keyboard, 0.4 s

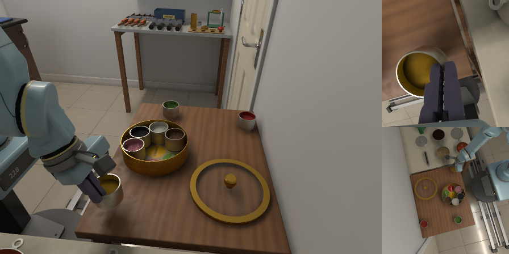R -165 366 275, 37 93 -9, -23 0 -97, 3. Base. Camera 450, 2 59 81, 100 -4 0

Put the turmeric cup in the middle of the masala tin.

> d29 r36 w57 q7 x3
